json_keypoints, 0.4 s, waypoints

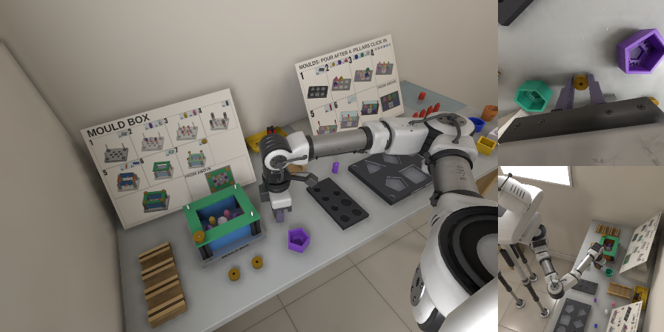R 617 54 15, 0 0 -100, -95 31 0, 26. Base. Camera 237 259 597, 70 -25 -67, -43 -90 -11
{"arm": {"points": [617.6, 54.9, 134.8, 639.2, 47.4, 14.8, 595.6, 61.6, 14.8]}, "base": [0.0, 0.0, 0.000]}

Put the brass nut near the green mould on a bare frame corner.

{"arm": {"points": [617.7, 54.9, 151.3, 627.1, 51.7, 31.3, 608.0, 57.3, 31.3]}, "base": [-0.1, 0.0, 0.000]}
